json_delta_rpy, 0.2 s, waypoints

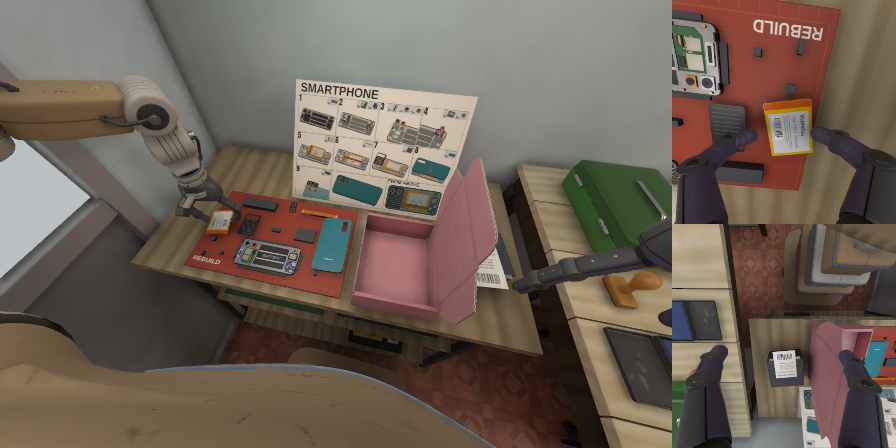R 254 -238 277, 0 0 -100, 0 100 0, 126, tips 0 -74 146, 0 74 147. L 393 412 35, 0 0 -100, -19 98 -1, 58, tips 0 37 137, 0 -37 137. Base. Camera 94 20 542, 57 15 -80, 25 -97 0

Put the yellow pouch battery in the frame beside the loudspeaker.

{"right": {"position": {"x": -0.1, "y": 0.1, "z": -0.1}}, "left": {"position": {"x": 2.3, "y": 8.1, "z": 0.1}, "rotation": {"roll": 0.4, "pitch": 0.1, "yaw": 3.8}, "grip": 0.45, "thumb": {"thumb_x": 0.0, "thumb_y": 0.1, "thumb_z": 0.0}, "index": {"index_x": 0.0, "index_y": -0.1, "index_z": 0.0}}, "base": {"forward": 0.1, "left": -0.1, "turn_left": 0.0}}
